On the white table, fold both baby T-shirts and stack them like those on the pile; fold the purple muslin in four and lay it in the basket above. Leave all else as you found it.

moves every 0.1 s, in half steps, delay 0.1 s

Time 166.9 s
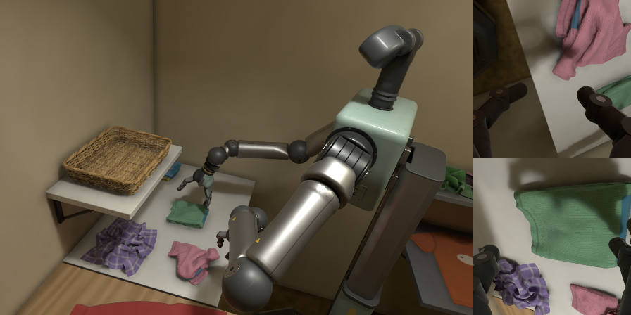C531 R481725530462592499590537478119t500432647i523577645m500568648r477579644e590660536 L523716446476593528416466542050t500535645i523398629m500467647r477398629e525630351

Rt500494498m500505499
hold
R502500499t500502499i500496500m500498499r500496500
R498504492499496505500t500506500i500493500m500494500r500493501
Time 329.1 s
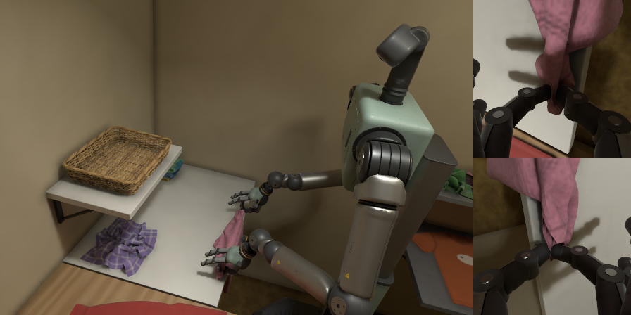C531 R543746538454588512414453521000t500489643i523578645m500506643r477578645e659676528 L521745447454588512586547479000t500511645i523423646m500494646r477422645e593666368

R498512501496500489500 L498512501494498490500
R487508505497500490500 L488510503497498490500
R477502509 L476504507
R473500509498500497500 L473498509499500498500
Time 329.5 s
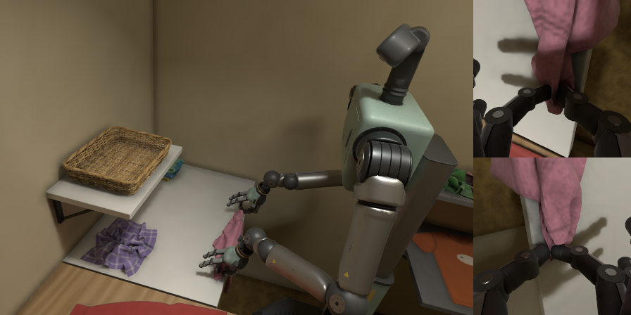C531 R541747538459591510412458521000t500489643i523578645m500506643r477578645e655677527 L519748448459591510588542479000t500511645i523423646m500494646r477422645e593668372

R473498509 L473496509499500498500
R473498509 L473498509
R473498509501500497500 L473498509499500498500
R474498511 L473496509498500497500
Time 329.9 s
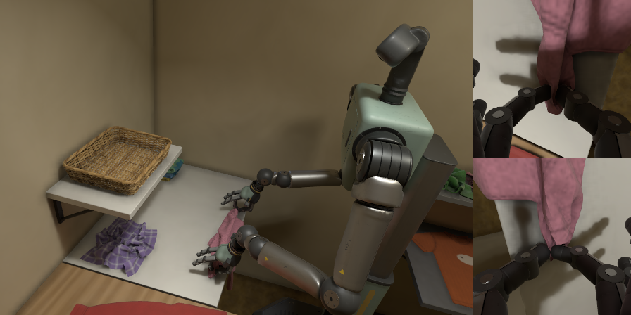C531 R535747540461591509411460522000t500489643i523578645m500506643r477578645e648678527 L513748450460591509589541478000t500511645i523423646m500494646r477422645e591670377

R472498512499500498500 L473498509
R471500510 L471498510501500497500e478506522
R473498509499500498500 L472498507e478504522
R473498509501500497500 L472498507499500498500
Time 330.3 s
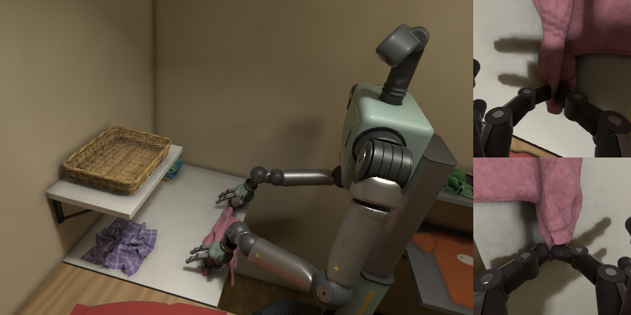C531 R528748542462592509410461522000t500489643i523578645m500506643r477578645e641679527 L506747452462592509590539478000t500511645i523423646m500494646r477422645e588672382

R474498508 L475498510499500498500
R485498506499502498500 L485498506
hold
R503498501500500500500
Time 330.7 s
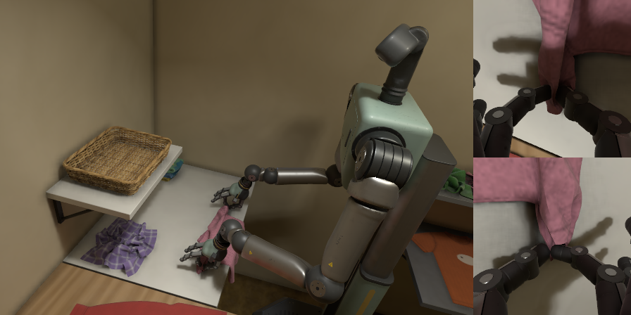C531 R524747543464593509410463523000t500489643i523578645m500506643r477578645e635679528 L502747453463593508590538478000t500511645i523423646m500494646r477422645e584673387

L503498498
hold
hold
hold
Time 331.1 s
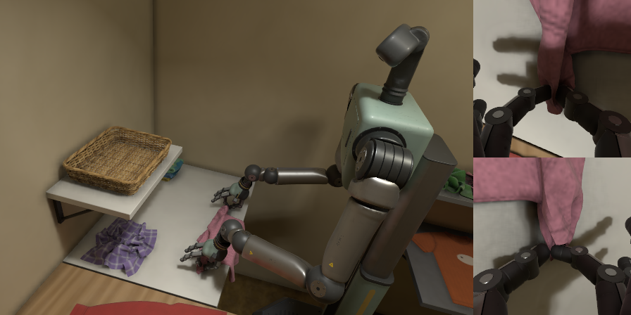C531 R524747543464593509410463522000t500489643i523578645m500506643r477578645e635679528 L502747453463593508590538478000t500511645i523423646m500494646r477422645e584673387

L500500500
hold
L502498499
hold
hold
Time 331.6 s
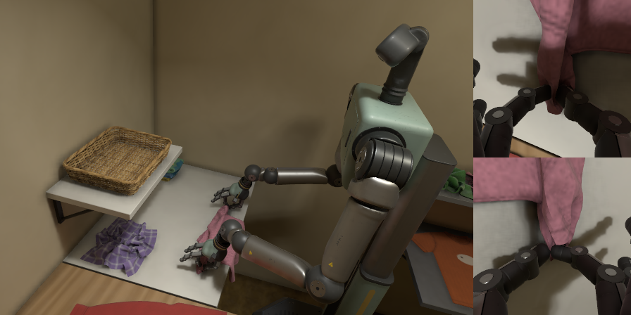C531 R524747543464593509410463522000t500489643i523578645m500506643r477578645e634679528 L502748453463593508590538478000t500511645i523423646m500494646r477422645e584673387

R487500505499500498500 L488498503499500498500
R473500509 L472498507500502496500
R464498509500500496500 L465498511
R465500511 L465498511500500496500
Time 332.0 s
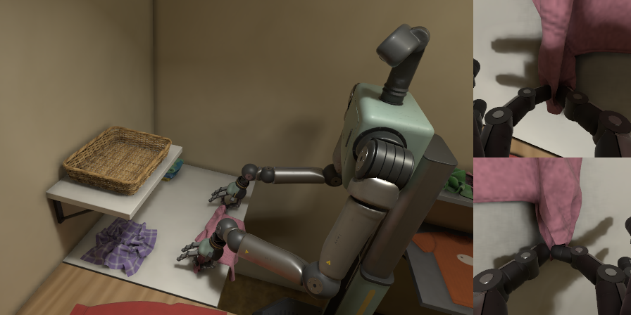C531 R520748544465593508410464522000t500489643i523578645m500506643r477578645e631679528 L498747454465593509590536477000t500511645i523423646m500494646r477422645e582673390

R465498511499500498500 L467496510
R469498511498500497500 L469496511500500496500
R467496510500500496500 L468496509
R467498510 L465498511498500497500
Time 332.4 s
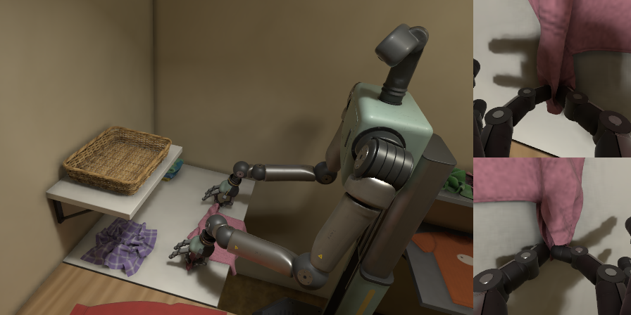C531 R512748547468594508408467523000t500489643i523578645m500506643r477578645e622678529 L490747456468594508592533478000t500511645i523423646m500494646r477422645e577673396

R467498510499500498500 L466500508498500497500
R467498510498500497500 L468496509500500496500
R481498507 L482496506
L495496503
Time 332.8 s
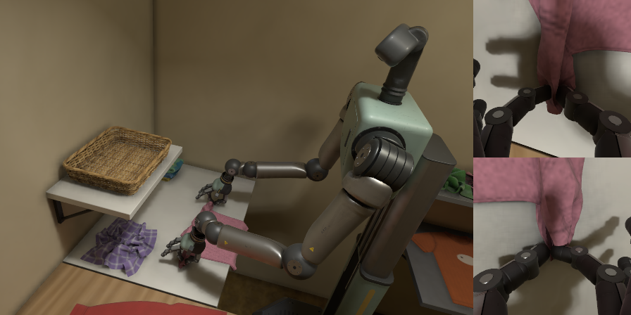C531 R505748549470595507408469523000t500489643i523578645m500506643r477578645e612676531 L483747458471595507593530477000t500511645i523423646m500494646r477422645e570672403

hold
hold
hold
hold
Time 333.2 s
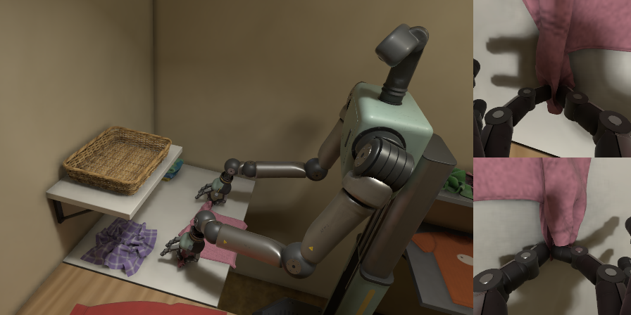C531 R505747549470595507408469523000t500489643i523578645m500506643r477578645e611676531 L483747458470595507592530477000t500511645i523423646m500494646r477422645e569671403

Lm500539471
Lt500479488i500495497m500531479r500495498
L502496499t500498496i500486492m500506494r500485492
Lt500515500i500481489m500483500r500481489
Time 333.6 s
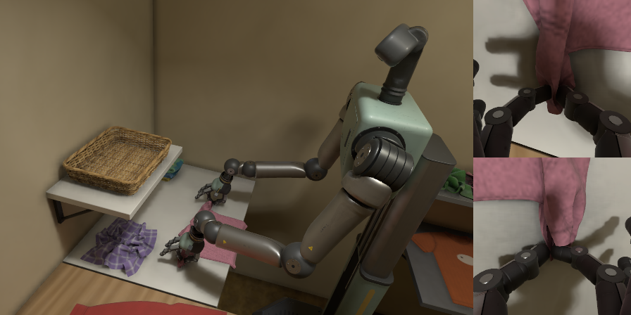C531 R505748549470595507408469523000t500489643i523578645m500506643r477578645e611676531 L482747458471595507592530477000t500512645i523421644m500494646r477420644e569671403

L502494499t500518500i500483489m500477501r500483489
L502492499t500519501i500488491m500475502r500488491
L503490501t500510501i500492493m500488501r500493494
L503488501i500495496
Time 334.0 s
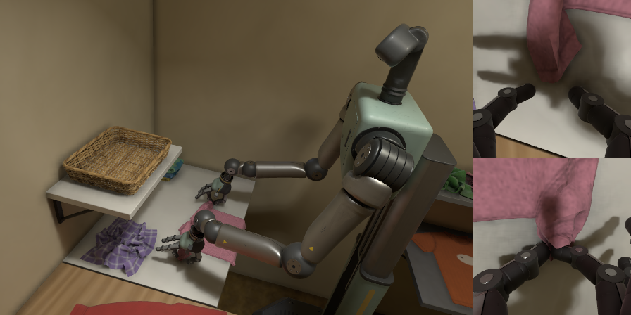C531 R505748549470595507408469523000t500489643i523578645m500506643r477578645e611676531 L482746458471595507592530477038t500528645i523401632m500472646r477400631e569671403

L502486499m500501500
L501484502r500497498
L498478513502502496500
L495470524503502494500t500499500r500498498
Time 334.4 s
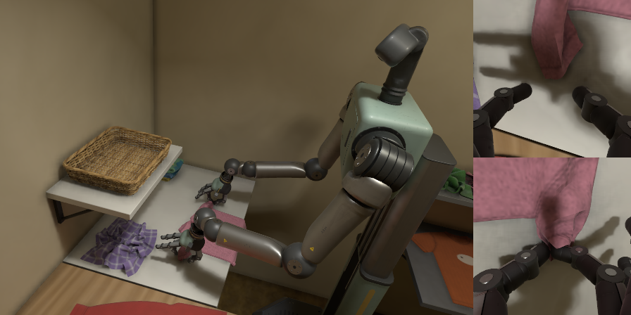C531 R505748549470595507408469523000t500489643i523578645m500506643r477578645e611676531 L482744459471595508593530477041t500530645i523397629m500472646r477398630e570672404

L494464529505500493500r500499499
L494464529505500493500
L494462529505502493500
L494464529505502493500
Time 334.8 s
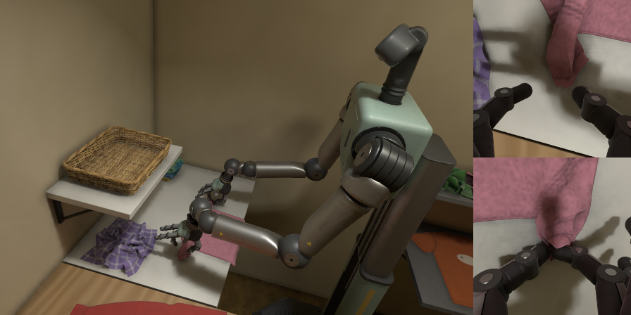C531 R505748549470595507408469523000t500489643i523578645m500506643r477578645e611676531 L480736465476596511594526477040t500530645i523397629m500472646r477397629e568671411

L494464529505502493500
L494466526505502493500
L498478517
L500490507
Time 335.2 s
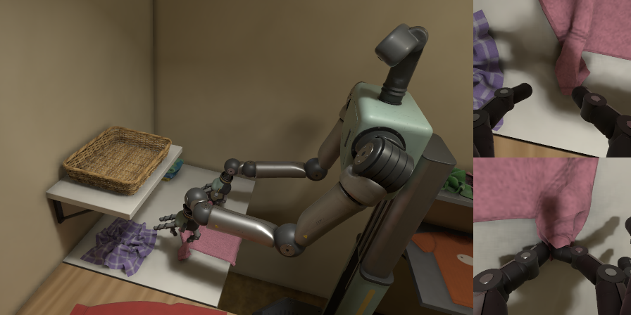C531 R505748549470595507408469523000t500489643i523578645m500506643r477578645e611676531 L479729471482597515595522477040t500530645i523397629m500472646r477397629e565670420

hold
hold
hold
hold
L502498499
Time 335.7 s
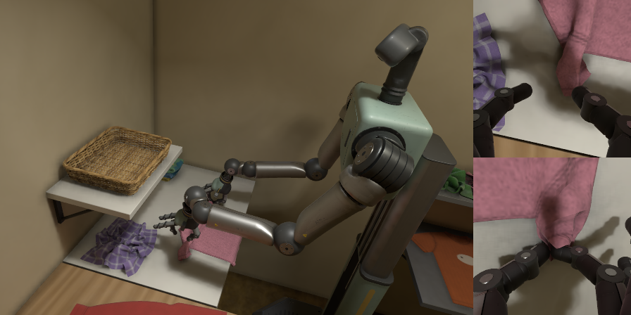C531 R505748549470595507408469523000t500489643i523578645m500506643r477578645e611676531 L479729471482597515595521477040t500530645i523397629m500472646r477397629e565669421

R500496500e496508500 L502496499e493504504
Re498518501 Le493514508
Re498526501 Le497524515
Re501530502 Le500528521
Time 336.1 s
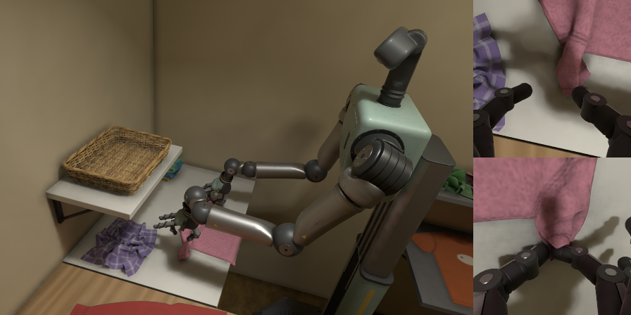C531 R505747549470595507408469523000t500489643i523578645m500506643r477578645e611678531 L479729471482597515595521477040t500530645i523397629m500472646r477397629e565671422

Re499536503 Le500532523
Re498538501 Le500534528
Re498538501 Le498534529
Re497536502 Le498530529
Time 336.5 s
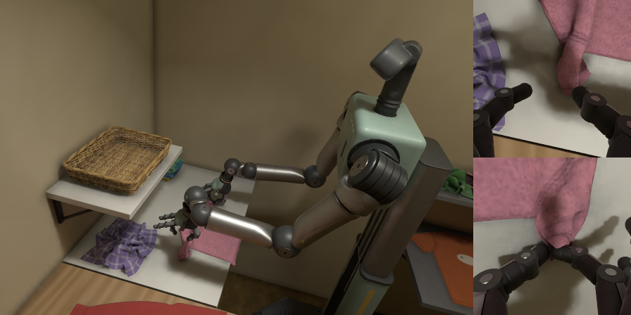C531 R505747549470595507408469523000t500489643i523578645m500506643r477578645e612686531 L479729471482597515595521477040t500530645i523397629m500472646r477397629e566678427

R502500499e495532503 L500498500e498526524
Re495524503 Le498520520
L503500501
Re494508501 Le496506505
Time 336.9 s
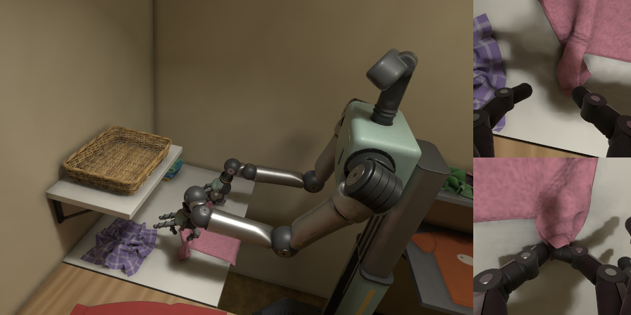C531 R505748549470595507408469523000t500489643i523578645m500506643r477578645e613693532 L479729471482597515595521477040t500530645i523397629m500472646r477397629e566685432

hold
hold
hold
hold
L503500510501486497500t500498500m500501500
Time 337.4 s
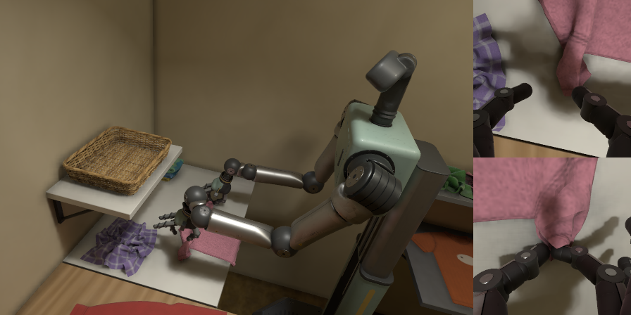C531 R505747549470595507408469523000t500489643i523578645m500506643r477578645e613694532 L479729471482597515595521477040t500530645i523397629m500472646r477397629e566686433

L504502523503474494500t500497499m500503499r500501501
L504502530503468494500t500492498i500503502m500510498r500504504
L504502530504468495500t500499500i500500499m500500501r500500501
L504502528504468495500i500499499m500499501
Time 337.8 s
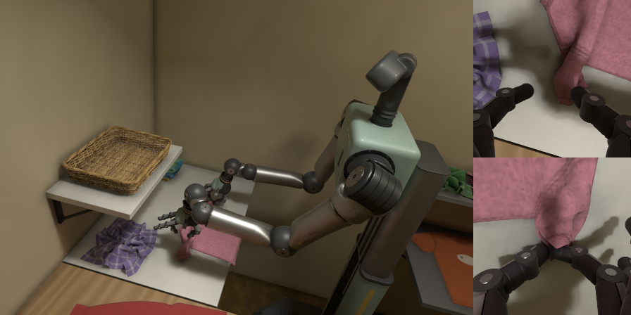C531 R505747549470595507408469523000t500489643i523578645m500506643r477578645e613694532 L479730475483598514598518493034t500527644i523398630m500475646r477398630e566685434

L504502528504468495500
L503502529504468495500r500499499
L503502529504470495500
L503502529504470495500
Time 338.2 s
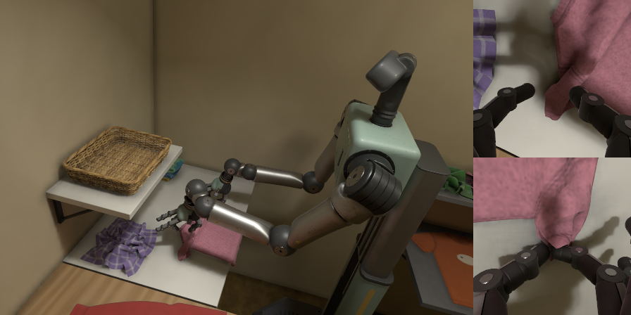C531 R505747549470595507408469523000t500489643i523578645m500506643r477578645e613694532 L479731481484598513597514517034t500527645i523397629m500475647r477399630e565685434

L503502529503468494500r500498498
L504502528503470494500
L505502529504470495500
L505502529504468495500
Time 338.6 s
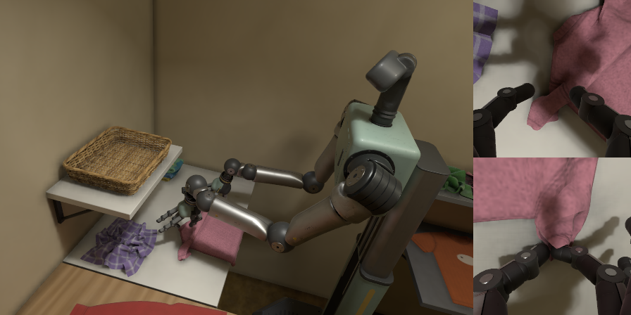C531 R505748549470595507408469523000t500489643i523578645m500506643r477578645e613694532 L480732488485598512591509539035t500527645i523397629m500475647r477399631e564683436

L502502527504468495500
L503502529504470495500
L504504530504472495500
L503522537502482496500
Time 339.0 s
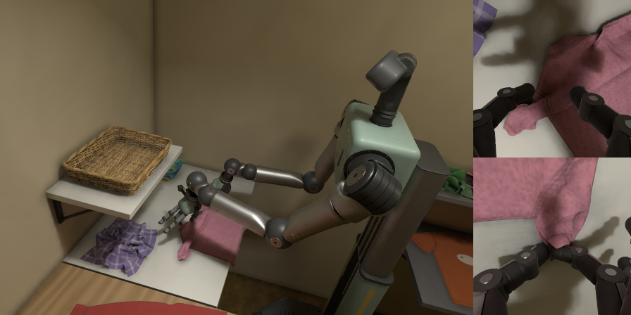C531 R505748549470595507408469523000t500489643i523578645m500506643r477578645e613694532 L480732494486598511580504560035t500527645i523397629m500475647r477399631e563682439

L502538543
L503528529
L502508508
hold
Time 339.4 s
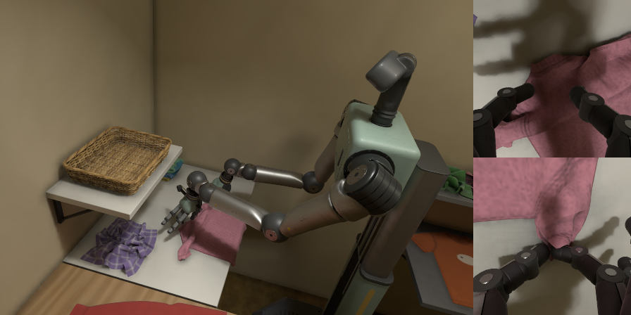C531 R505748549470595507408469523000t500489643i523578645m500506643r477578645e613694532 L480738502487599511575502566035t500527645i523397629m500475647r477399631e560679442

hold
hold
L503512501
L503524505
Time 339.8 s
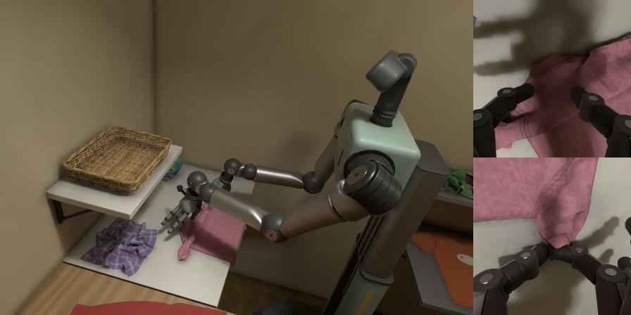C531 R505747549470595507408469523000t500489643i523578645m500506643r477578645e613694532 L480738502487599511575502566035t500527645i523397629m500475647r477399631e560679442

L503530505
L503530505
L505528504
L505526504
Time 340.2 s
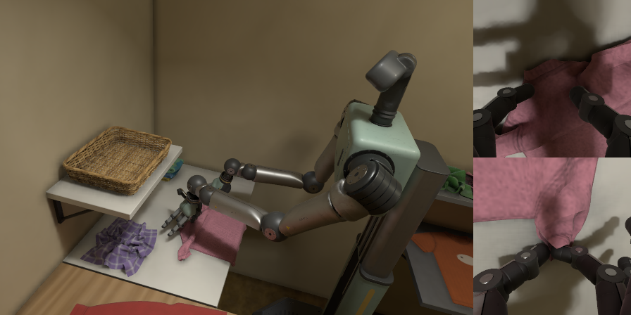C531 R505748549470595507408469523000t500489643i523578645m500506643r477578645e613694532 L481745503487599511575502566035t500527645i523397629m500475647r477399631e559678442

L503516501
hold
hold
hold
hold
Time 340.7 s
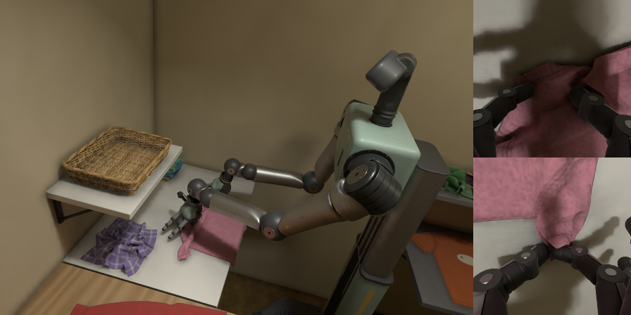C531 R505748549470595507408469523000t500489643i523578645m500506643r477578645e613694532 L481749504487599511575503566035t500527645i523397629m500475647r477399631e559678443

hold
L502496499
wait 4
L502502499
L502504499
L502506499
L502504499
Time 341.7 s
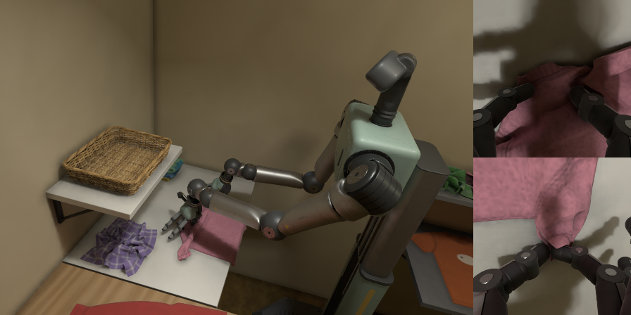C531 R505748549470595507408469523000t500489643i523578645m500506643r477578645e613694532 L481749504487599511575503566035t500527645i523397629m500475647r477399631e559678443

L502504499
L502504499t500501500
L502506499
hold
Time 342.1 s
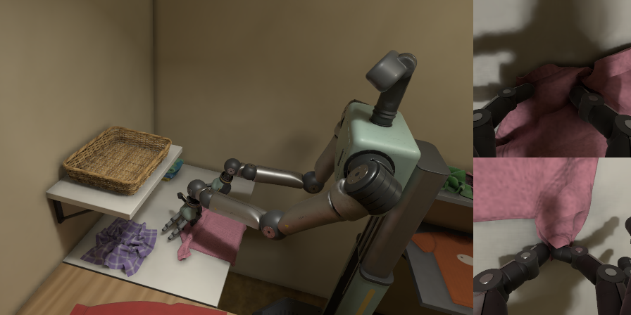C531 R505747549470595507408469523000t500489643i523578645m500506643r477578645e613694532 L481750504487598511575503566034t500527645i523397629m500475647r477399631e558677443

Lm500499500
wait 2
Lt500497500m500503500r500498498
Lt500496500m500504500
hold
L502506496t500496500m500504500
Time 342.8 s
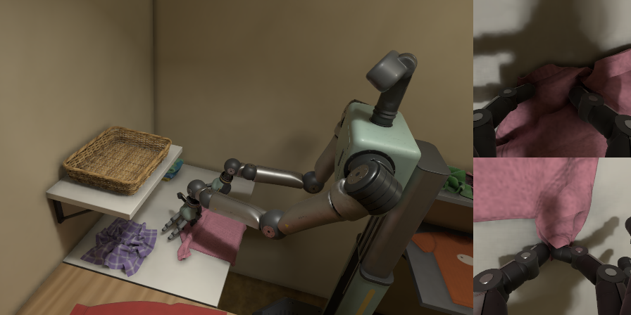C531 R505748549470595507408469523000t500489643i523578645m500506643r477578645e613694532 L480750504487598512575502566032t500526645i523397629m500476646r477400631e558677443

Lt500496500m500504500
hold
Lt500496501m500504501
Lm500504501
Lt500496501
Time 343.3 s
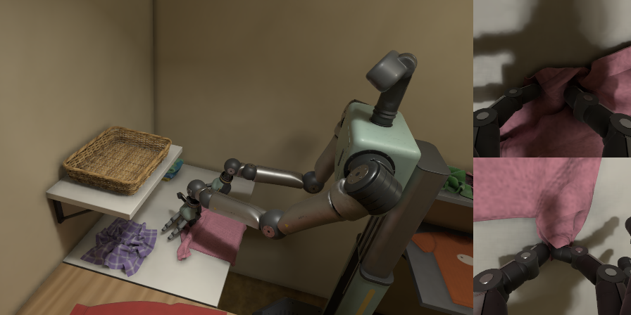C531 R505748549470595507408469523000t500489643i523578645m500506643r477578645e613694532 L480750504487598512575502566021t500520645i523397629m500482646r477400631e558677443

Lt500495500m500505500
Lt500495500m500505500
Lt500495500m500505500
Lt500495500m500505500
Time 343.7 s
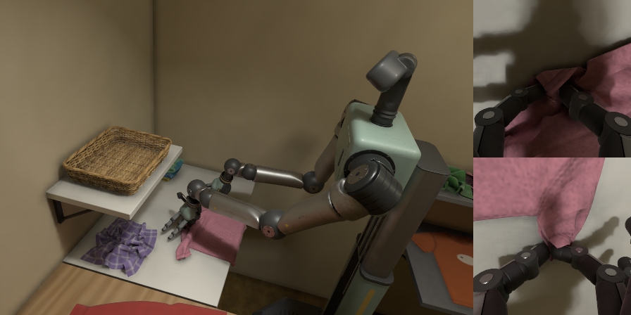C531 R505748549470595507408469523000t500489643i523578645m500506643r477578645e613694532 L480750505487598512575502566011t500516645i523397629m500487647r477400631e558677443

Lt500496500m500505500
Lt500496500m500505500
Lt500496500m500504500
Lt500496500m500504500
Lt500496500m500505500
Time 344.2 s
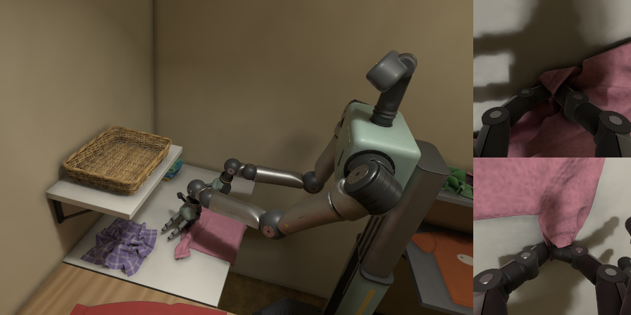C531 R505747549470595507408469523000t500489643i523578645m500506643r477578645e613694532 L480750504486598511575503566001t500511645i523397629m500492647r477400631e558677443

Lt500499499m500502499
Lt500488494i500503503m500518491r500499499
Lt500478488i500506505m500532480r500502502
Lt500471483i500506505m500541470r500505504
Li500506505r500507505
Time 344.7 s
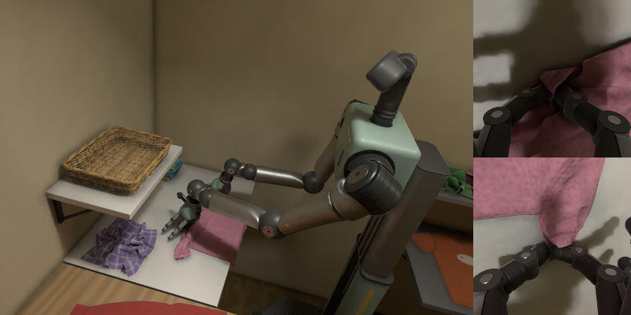C531 R505748549470595507408469523000t500489643i523578645m500506643r477578645e613694532 L480750504487598511575503566000t500510645i523401632m500493646r477401633e558677443

Li500506505r500507505
Li500506505r500507505
Li500507505r500507504
Lr500507504
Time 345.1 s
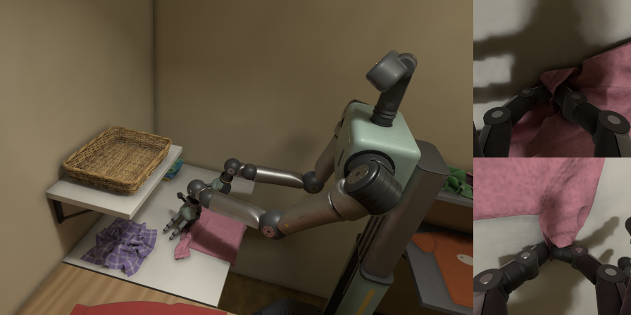C531 R505747549470595507408469523000t500489643i523578645m500506643r477578645e613694532 L480750504487598511575503566000t500510645i523407638m500493646r477410639e558677443

Lr500505503
Li500502501r500506503
Li500502501
L504508495i500502501
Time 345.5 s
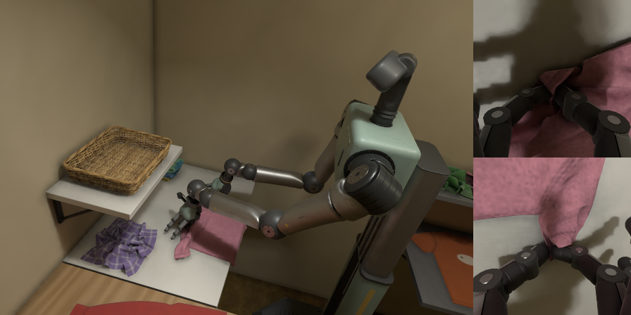C531 R505748549470595507408469523000t500489643i523578645m500506643r477578645e613694532 L480750504487598511575503566000t500510645i523412641m500493646r477417643e558677443

Li500503502r500503501
Li500504502r500503501
L504506495i500503501
hold
Li500503501
Li500504502
Li500505502
hold
